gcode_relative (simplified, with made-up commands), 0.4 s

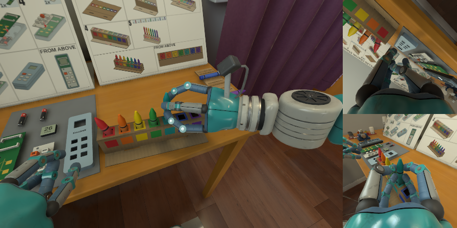R 358 -101 102, 63 75 -20, 45 -56 -69, 18, tips 0 -15 123, 17 0 123, 0 16 123, -14 0 123. L 303 108 74, 81 -20 -56, -54 13 -83, 0, tips 0 -22 111, 18 0 130, 0 -25 130, -17 0 131. Base. Head -20 47. Camera 151 -27 315, 64 -23 -73, -34 -94 0

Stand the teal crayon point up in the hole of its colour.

T1 G91 G1 X0.7 Y-0.2 Z-5.8 A0.0 B0.0 C0.0 S21.4
T1 M100 (thumb) 0.0 -12.7 5.1
T1 M100 (index) 17.4 1.0 7.4
T1 M100 (middle) -2.0 16.3 7.3
T1 M100 (ring) -14.3 1.0 6.2
